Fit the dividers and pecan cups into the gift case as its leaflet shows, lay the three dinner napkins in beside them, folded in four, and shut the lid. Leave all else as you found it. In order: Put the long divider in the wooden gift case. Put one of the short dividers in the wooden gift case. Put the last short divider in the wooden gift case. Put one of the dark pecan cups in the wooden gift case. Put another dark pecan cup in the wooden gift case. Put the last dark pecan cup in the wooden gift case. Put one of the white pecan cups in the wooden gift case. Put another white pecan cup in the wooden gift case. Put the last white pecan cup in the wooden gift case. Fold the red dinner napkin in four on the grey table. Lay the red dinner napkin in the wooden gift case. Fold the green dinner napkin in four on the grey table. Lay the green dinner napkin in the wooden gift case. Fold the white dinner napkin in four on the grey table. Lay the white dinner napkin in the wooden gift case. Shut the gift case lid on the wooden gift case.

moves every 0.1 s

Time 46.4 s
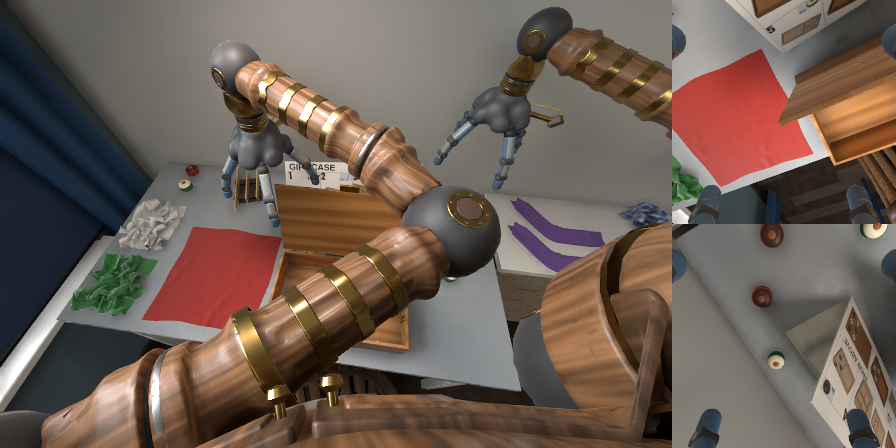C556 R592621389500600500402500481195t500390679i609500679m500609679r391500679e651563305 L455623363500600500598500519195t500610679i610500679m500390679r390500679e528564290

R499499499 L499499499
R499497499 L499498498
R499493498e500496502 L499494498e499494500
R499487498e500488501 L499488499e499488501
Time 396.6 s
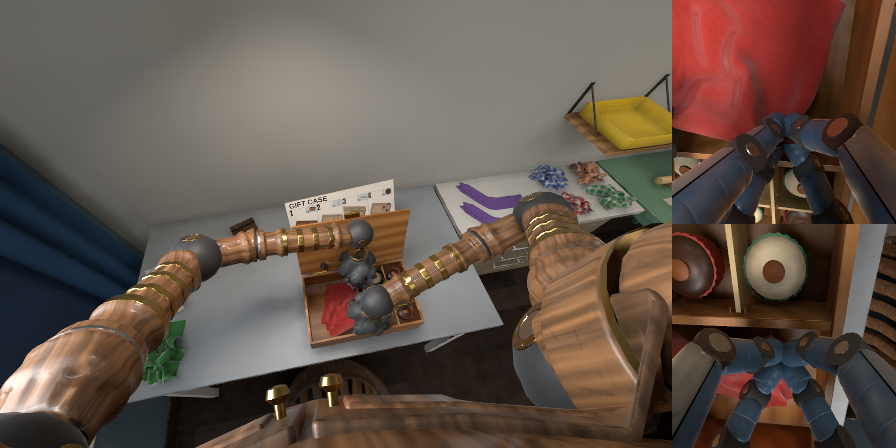C556 R520728307498599510443507418002t500488676i509500675m498509675r488499675e609616333 L514727339503599486418510557006t500511680i509500683m497485681r486498682e416632316

R499499499
hold
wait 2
L498499498
R498500498
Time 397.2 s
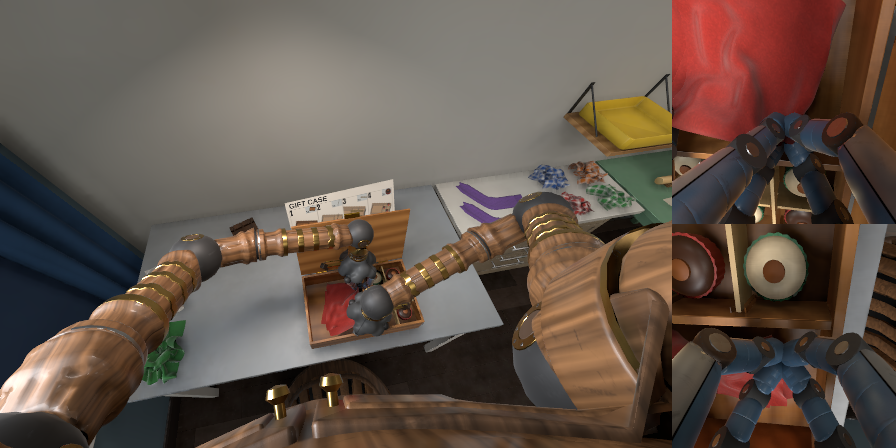C556 R520728307498599510443508418002t500488676i509500675m498509675r488499675e609616333 L514727339503599487418510557006t500511680i509500683m497485681r486498682e416632316

L498499499
hold
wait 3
R499499499
Lt500483490i470500483r528502483
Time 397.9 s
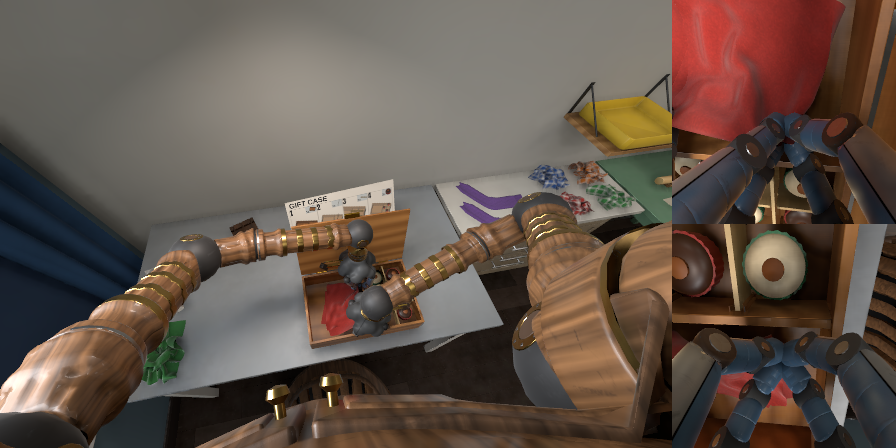C556 R519728307498599510443508418002t500488676i509500675m498509675r488499675e609616333 L514727339503599487418510557006t500511680i509500683m497485681r486498682e416632316

Rt500504497i493500495m502492494r508501495 L498500499t500489493i479500488m503519488r520502487
R498500499t500495500i505500500m502505500r497501500 Lt500504498i499500496m503503494r503502494
R497500499t500488502i515500503m502515503r488501503 L497501499t500511499i515500497m503491498r491502497
R496499499t500487503i515500504m501515504r487501504 L495502499t500515501i519499498m504488499r488501498
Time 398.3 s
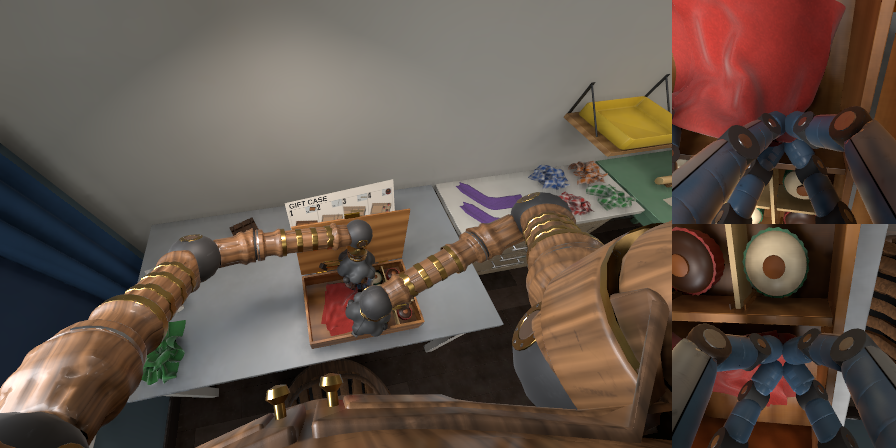C556 R519729307498599510443508418013t500482676i514500675m500515676r484500676e608617333 L513727339503599487418510557012t500516678i511501682m498484678r485499678e415632316

R494499499m500511503 L493503499t500512501i524499498m503487501r486501501
R493501497t500497501i508501502m501508502 L492503500t500505500i510499499m501494501r493500501
R494501497i507502502m501507502 L493503500i501500499m500499501r498500501
R494500497i506504502m501508502 L495502499m499501500r501500500
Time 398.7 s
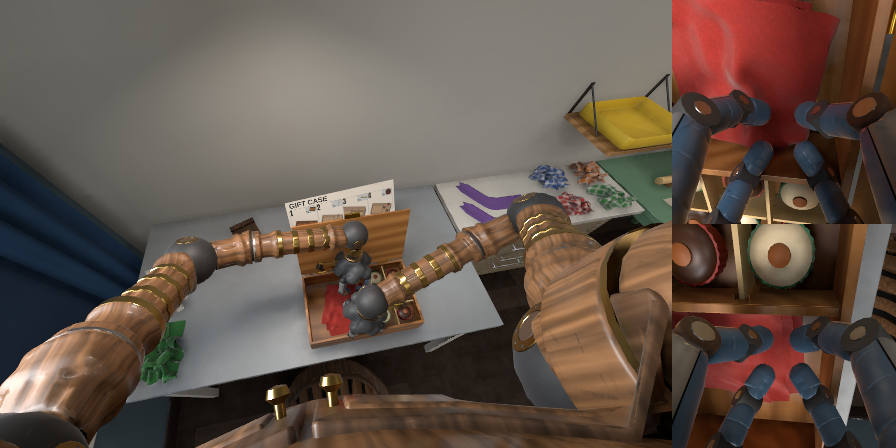C556 R517729308499599510443508418029t500474679i524497678m499522678r474500679e606617333 L510729339503599486418510557034t500526679i528500679m501473679r473500679e413633314

R495500496 L496501499t500499500
Ri504505502m502507503 L497500499
Rm502507503
Ri503506501
Ri503507501
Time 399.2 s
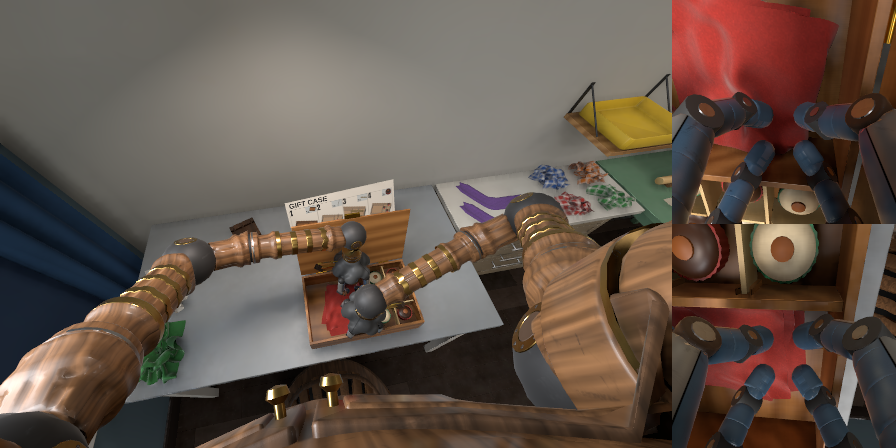C556 R516728308499599510443508418032t500474679i527498679m499525679r474500679e606618333 L509729339503599486418510557032t500526679i526500679m500474679r474500679e412633314

Rm503506502
Ri502507501
Ri502507501m503506502
Ri502507501
Ri502507500
hold
R498500495i503507500 L499497499
R498498495m503507502 L498494499e499495504
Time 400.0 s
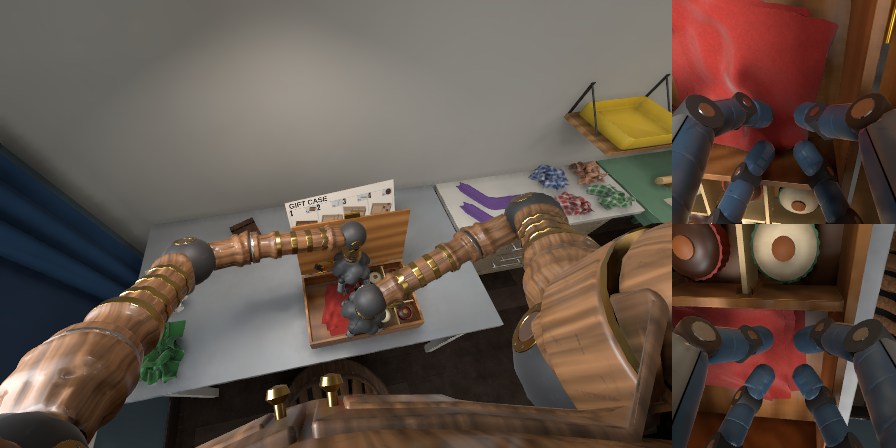C556 R516728308499599510443508418032t500474679i525500678m500526679r474500679e606618334 L509729339503599487418510557032t500526679i526500679m500474679r474500679e412633314

R498496495 L496489498
R498494495i504505502m503506502 L495483498
R498491496 L493478497
R498489498m502502501 L489475496
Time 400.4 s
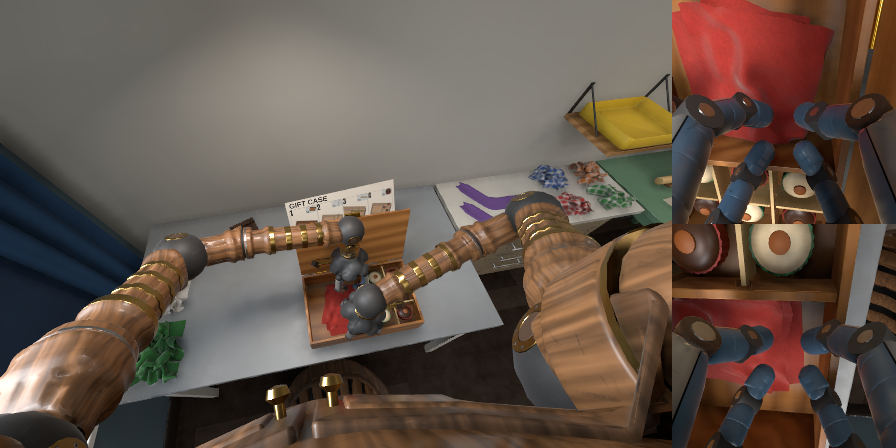C556 R515725307498599510443507418038t500474679i528506680m502531681r474500679e606617334 L507721339503599487418510557032t500526679i526500679m500474679r474500679e409630316

R498487499i499496500m499497499 L482476495502500500500
R497485500i498495499m498495498 L476478494504500501500
R497485500i498495499 L472480492504500501500
R498485500500500500500 L469482491505500501500e469489495
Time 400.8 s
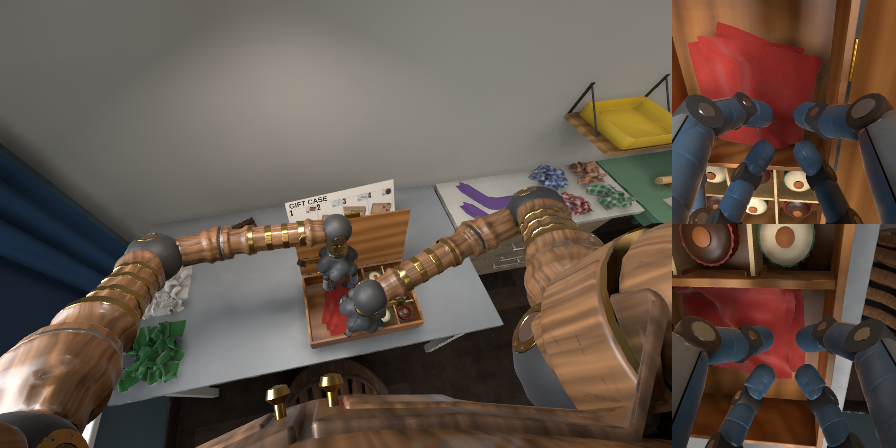C556 R514719307498599510443507418034t500474679i527500679m501527679r474500679e606615336 L496711336502600493418506557032t500526679i526500679m500474679r474500679e397627313

R499486500499500500500m499498500 L467484491505500502500
R499486500497500500500i499500500m499499500 L467485491504500502500
R499485501496500499500 L466487492503500501500
R500486502497500499500 L466489492502500501500
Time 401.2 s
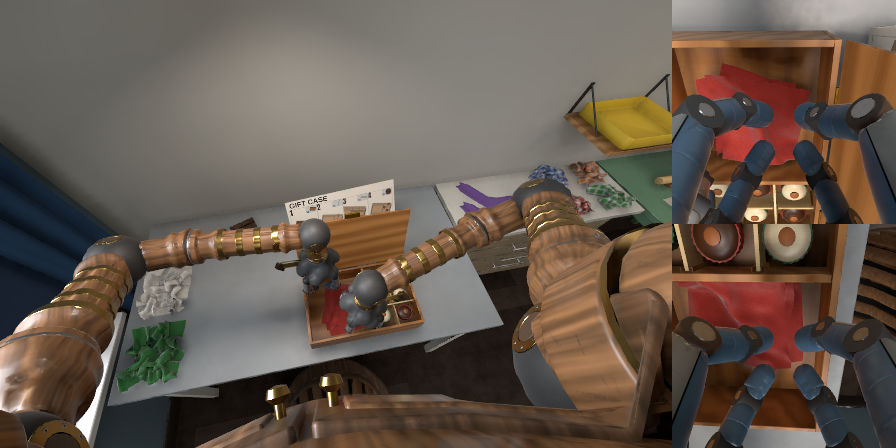C556 R514713308499600507443505418033t500474679i526500679m500526679r474500679e607610338 L483706334501600500418501557032t500526679i526500679m500474679r474500679e382622309

R500486502497500499500 L464492492
R501486501496500499500 L464495492
R501486503497500499500 L464496492
R502487504497500499500 L463496493
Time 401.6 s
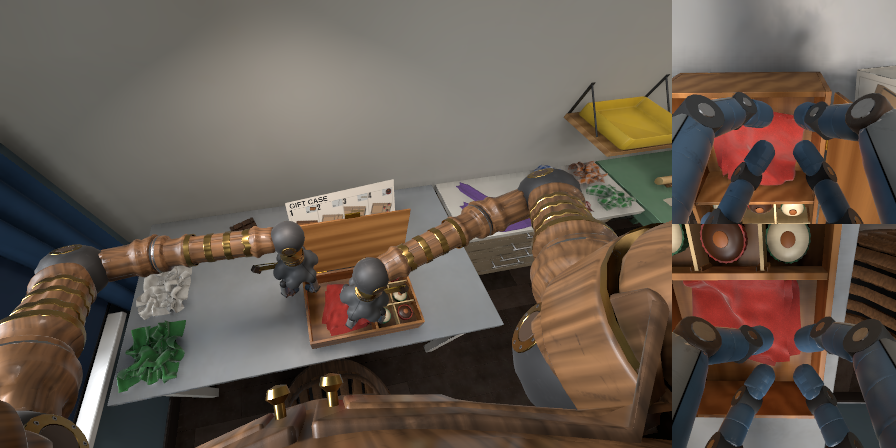C556 R515707309500600502443501418033t500474679i526500679m500526679r474500679e609605340 L467703331501600501418500557032t500526679i526500679m500474679r474500679e368618301

R503488505 L464496492
R503489506 L464496493
R503490507 L464496493
R504490508 L464496492
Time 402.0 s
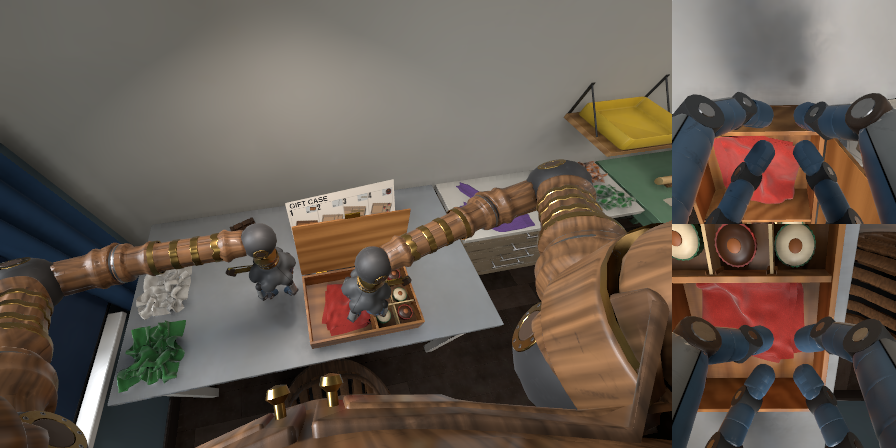C556 R517702312500600500443500418033t500474679i526500679m500526679r474500679e611600341 L451701328501600501418500557032t500526679i526500679m500474679r474500679e355613291

R504490508 L466497493
R503491507 L469496494
R503493506 L475497494
R503495505 L481498495
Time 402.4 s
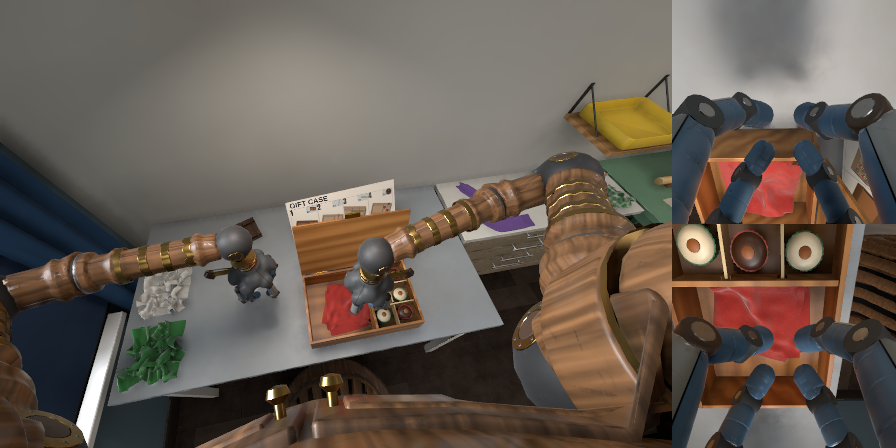C556 R518698316500600500443500418033t500474679i526500679m500526679r474500679e613596341 L437700326501600501418500557032t500526679i526500679m500474679r474500679e345607282

R502497503 L487498497
R502498501 L492498498
hold
hold
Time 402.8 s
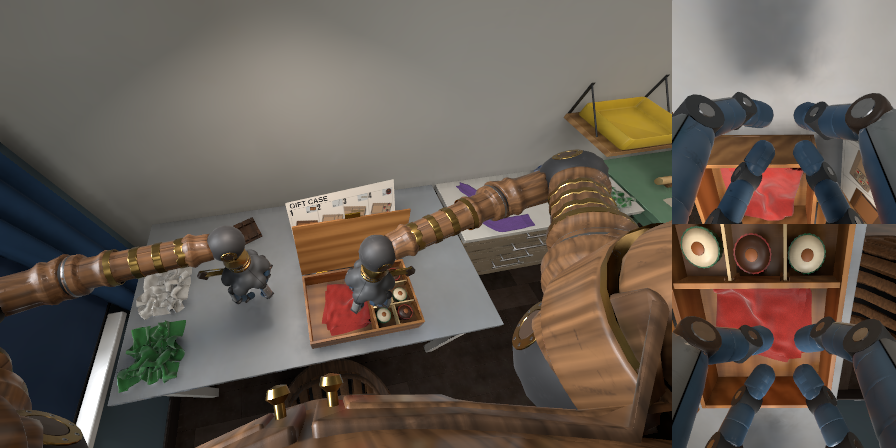C556 R519697317500600500443500418033t500474679i526500679m500526679r474500679e614594341 L433700325500600500418500557032t500526679i526500679m500474679r474500679e343605279

hold
L500500499
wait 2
L501500499
hold
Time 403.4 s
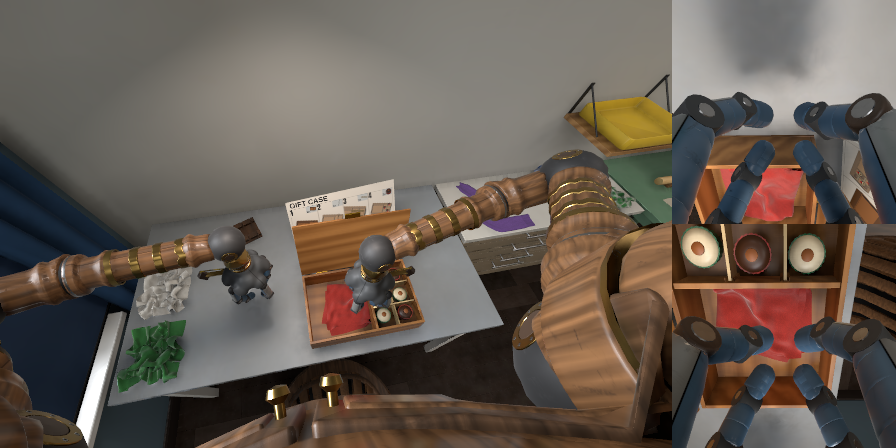C556 R519697317500600500443500418033t500474679i526500679m500526679r474500679e614594341 L433700325500600500418500557032t500526679i526500679m500474679r474500679e343605279

hold
hold
R499500500
R498502501
R497504502
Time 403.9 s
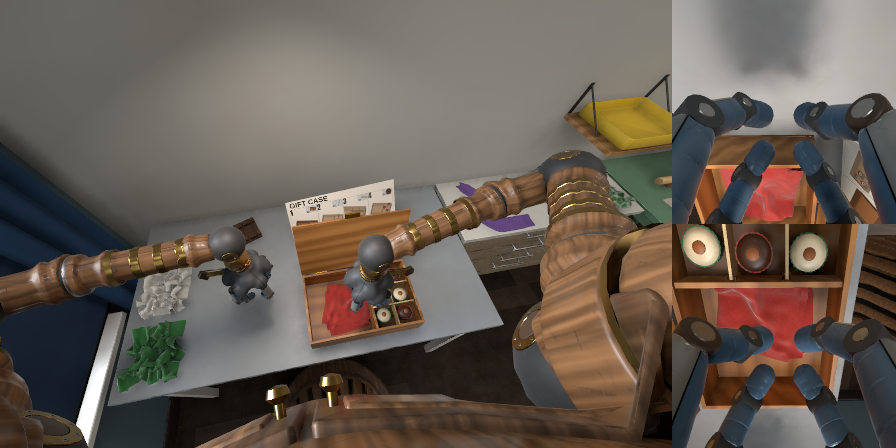C556 R518698318500600500443500418033t500474679i526500679m500526679r474500679e613595341 L434700325500600500418500557032t500526679i526500679m500474679r474500679e343605279

R495506503
R493508504
R491510506
R489512508
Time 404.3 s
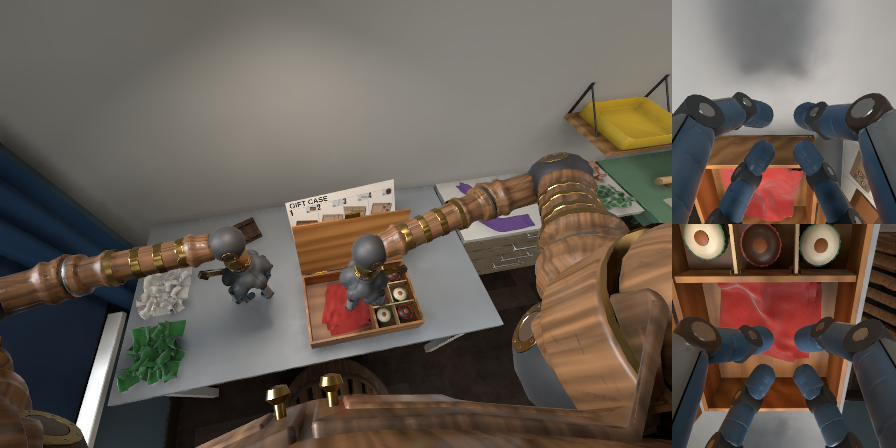C556 R515702321500600500443500418033t500474679i526500679m500526679r474500679e610597343 L434700325500600500418500557032t500526679i526500679m500474679r474500679e343605279

R488515509
R487517509
R486517510
R487517510
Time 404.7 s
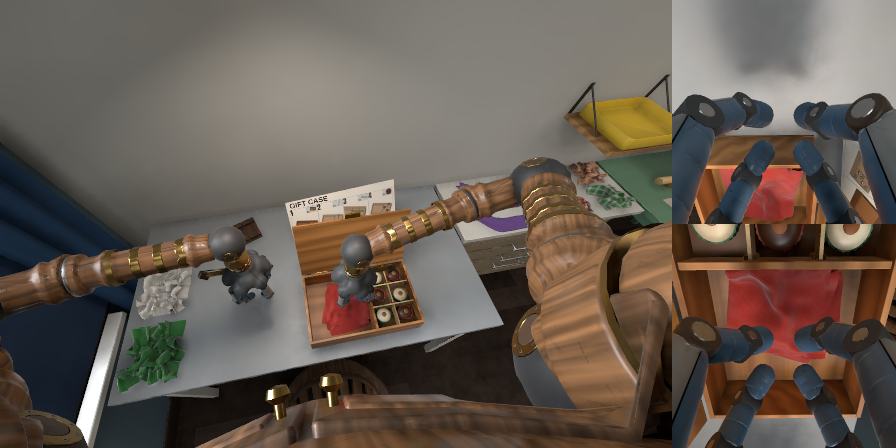C556 R509710325501600500443500418033t500474679i526500679m500526679r474500679e604602344 L434700325500600500418500557032t500526679i526500679m500474679r474500679e343605279

R488519509
R490520508
R493521506
R496523504
